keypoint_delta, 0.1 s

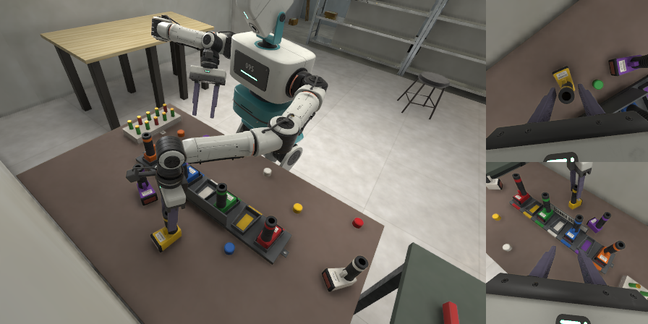R -102 520 773, -7 80 -60, -99 0 12, 56. L -163 641 388, -12 99 -7, -46 0 89, 56. Base. Camera 747, 7 70 71, 100 -9 0

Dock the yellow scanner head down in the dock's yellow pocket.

R500500500
